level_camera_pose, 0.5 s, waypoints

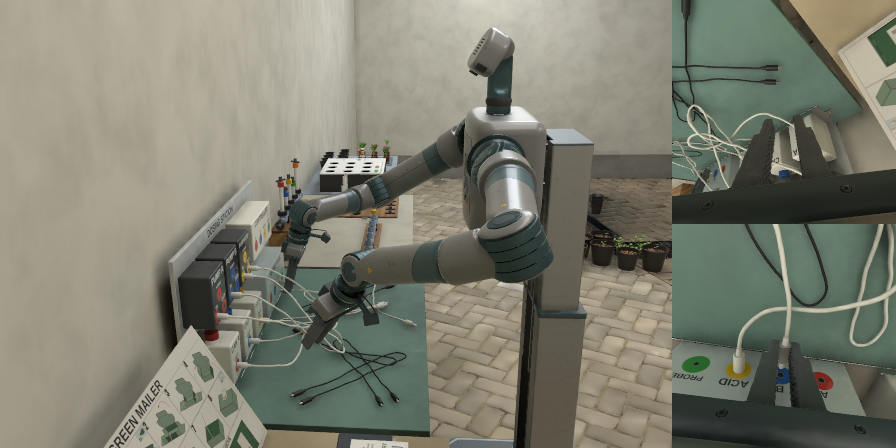R -177 826 1873, -23 97 3, -11 0 -99, 13. L -72 693 1282, -43 82 38, -66 0 -75, 25. Base. Camera 887, -1 31 95, 100 3 0
R456707718477597503489500401013 L482673571457582538434500425025 B500500500

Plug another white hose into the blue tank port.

R454707718477597503489500401000
